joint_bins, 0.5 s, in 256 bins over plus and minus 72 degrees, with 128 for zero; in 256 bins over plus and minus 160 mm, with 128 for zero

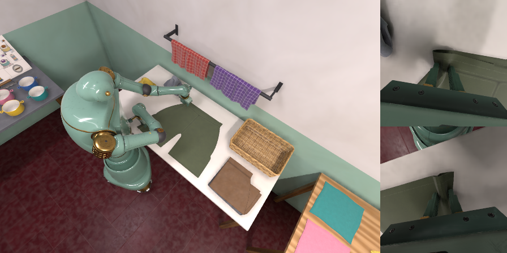R joints 73 -10 -110 100 92 -97 112, 236 103 14, 1 0 -100, -56 83 0, 25. L joints 50 9 -22 60 50 -112 84, 610 244 16, 14 10 -98, 56 -83 -1, 25. Torso joints 318. Base. Camera 346 -706 1288, 16 49 -86, 97 -23 6

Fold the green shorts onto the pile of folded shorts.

129 129 128 129 128 128 128 34 129 127 127 126 127 129 128 35 128 128 128 128
